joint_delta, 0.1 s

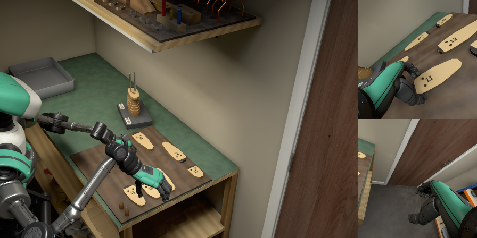R joints 81 69 -40 106 -114 96 -142, 524 -362 278, 1 0 -100, 98 -21 1, 61, tips 15 9 124, 21 85 126, 4 85 125, -12 86 122, -28 88 109. L joints 45 36 -47 119 16 -99 71, 505 132 29, 4 -4 -100, -94 -35 -3, 57, tips 15 -10 125, 24 -81 125, 7 -82 126, -10 -40 66, -21 -39 59. Torso joints 226. Base. Camera 316 -1337 1248, 24 80 -56, 96 -26 3

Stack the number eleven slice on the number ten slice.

R500500500500500500500501t500499500i500500500m500500500r500500500l500500500 L496501498498496507501492t500496500i500505500m500505500r500500500l501500499 B500500500
